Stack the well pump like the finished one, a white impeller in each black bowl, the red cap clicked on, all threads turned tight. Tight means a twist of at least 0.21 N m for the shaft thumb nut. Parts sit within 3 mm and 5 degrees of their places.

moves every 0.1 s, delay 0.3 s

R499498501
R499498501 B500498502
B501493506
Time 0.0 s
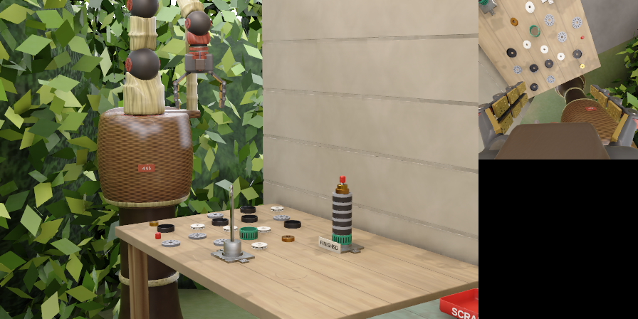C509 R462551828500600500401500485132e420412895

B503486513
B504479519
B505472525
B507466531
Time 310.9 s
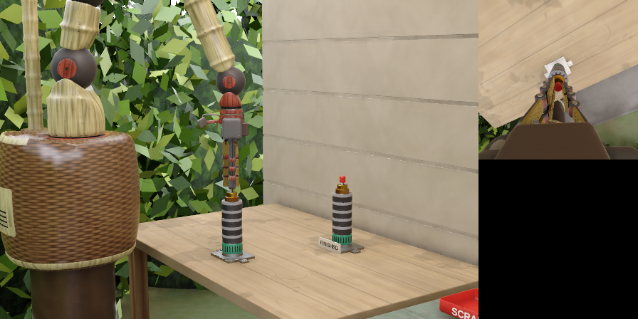C509 R489594731500600500511500401016e439433736

hold
hold
R498502500
R497499500500500500510
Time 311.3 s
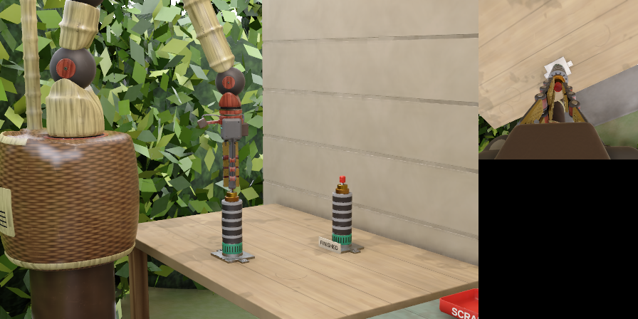C509 R490594731501600500511500401016e440433736

R498498500
hold
hold
R497498500
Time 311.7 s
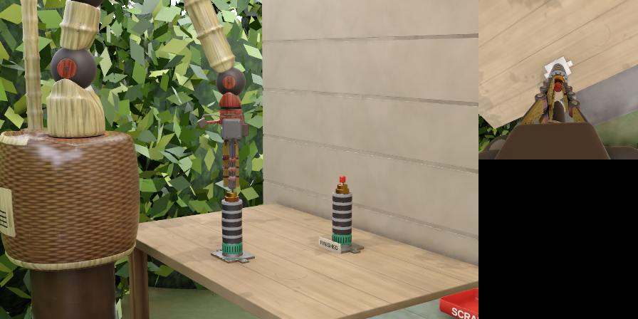C509 R490594731500600500511500401016e440433736

hold
R498497500
R499493500
R499489501
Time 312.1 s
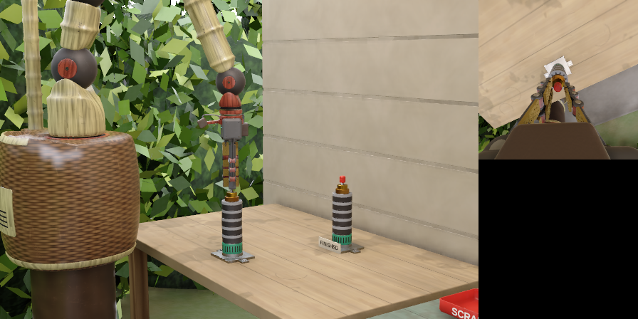C509 R489594731500600500511500401026e439433736

R499488502
R498489503
R499493503
R499497501
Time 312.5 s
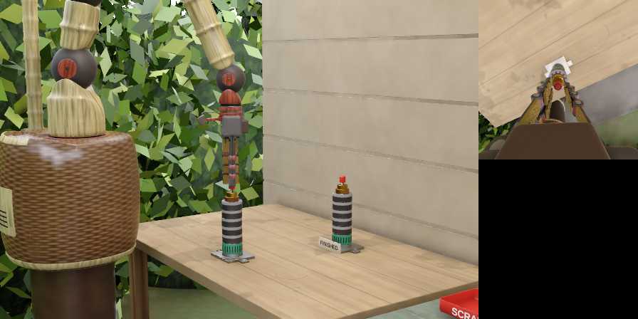C509 R489592731500600500511500401026e438432736

hold
R499499500500500500474
hold
hold
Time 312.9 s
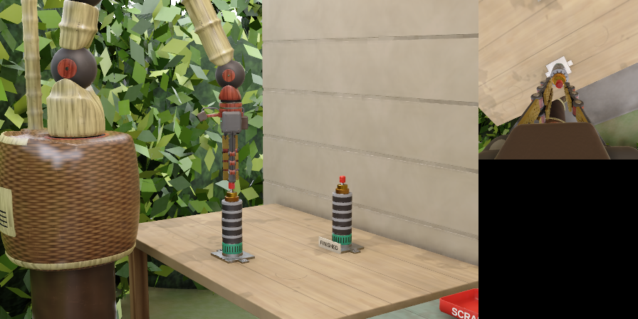C509 R489590732500600500511500401026e436430737

hold
R498498500
hold
hold
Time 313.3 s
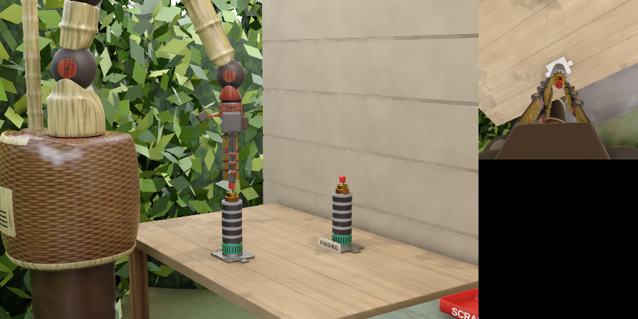C509 R490590732500600500512500401024e436430737

hold
hold
hold
R498502501
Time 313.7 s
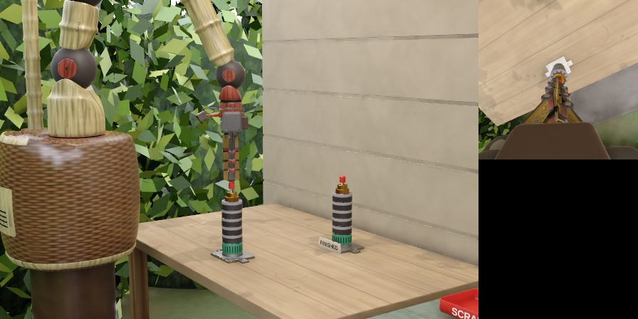C509 R489590732500600500512500401000e436430737

R498505501
R499507500
R499508500
R499512500
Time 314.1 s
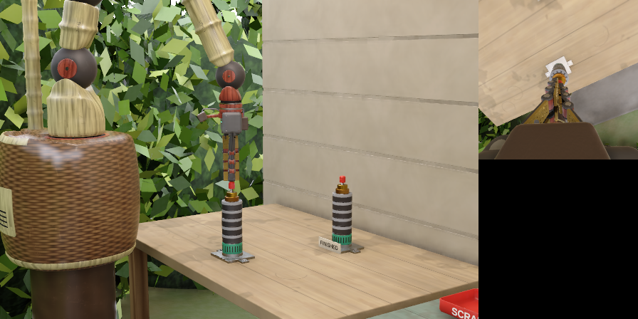C509 R489591732500600500512500401000e437430737

R499514500
R499514500
hold
hold
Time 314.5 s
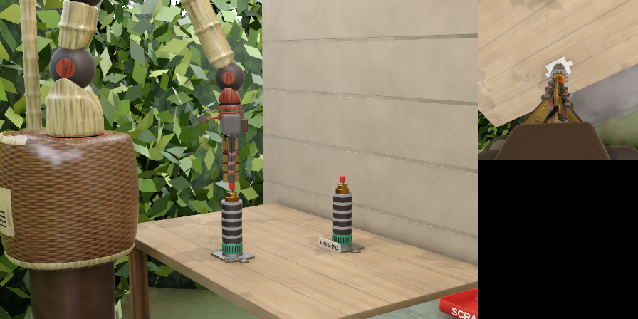C509 R489591732501600500512500401000e438432737

R499506500
R499496500
R498478500
R495459500501500500540
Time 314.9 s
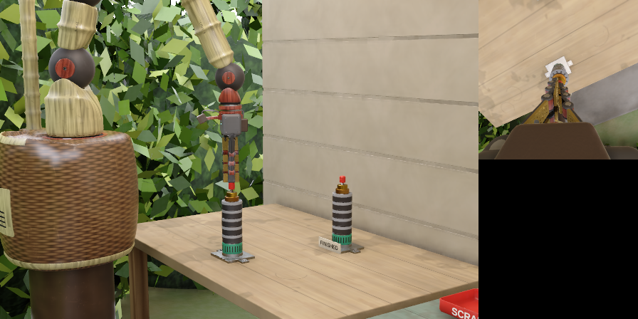C509 R489591732501600499511499401000e438432737

R482453500501500500540
R471460501500500500540
R464472501500500500540
R465482501500500501540
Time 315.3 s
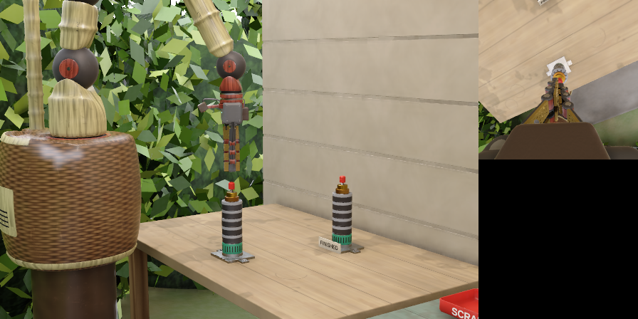C509 R489581732500600500511500401000e431426737

R473490501500500501540
R484495501500500501540
R492497500500500501540
R496498500500500501536
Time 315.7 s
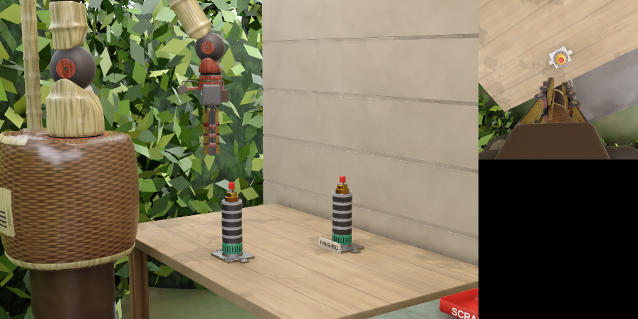C509 R475570733501600500511500401021e414417738

hold
hold
hold
hold
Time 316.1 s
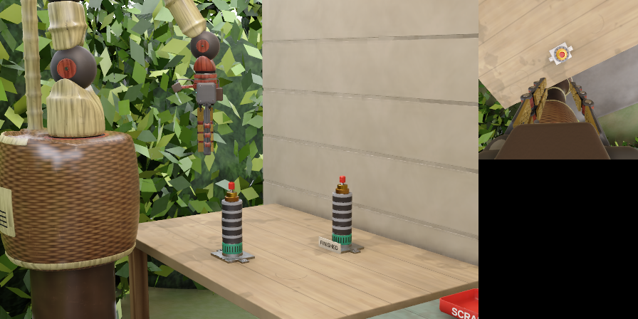C509 R472570733500600500511500401057e411416739

hold
hold
hold
hold
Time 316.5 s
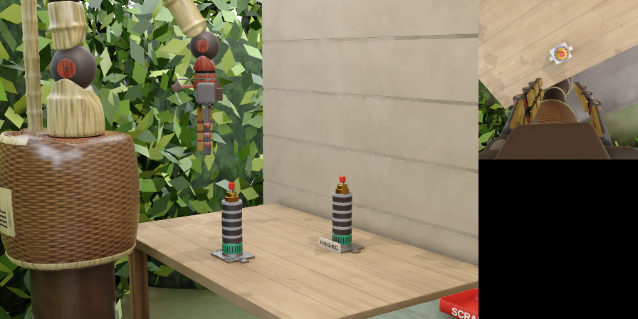C509 R472570733500600500511500401070e411416739

hold
hold
hold
hold
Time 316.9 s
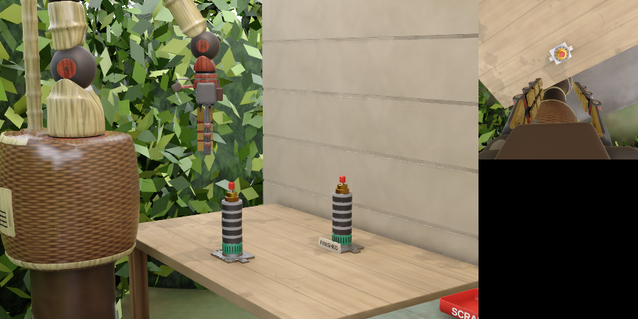C509 R472570733500600500511500401070e411416739

hold
hold
hold
hold
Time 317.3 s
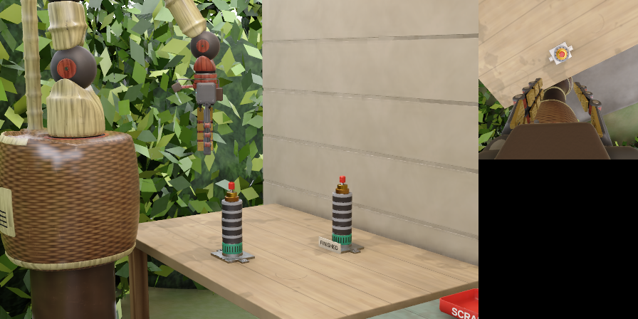C509 R472570733500600500511500401070e411416739

done
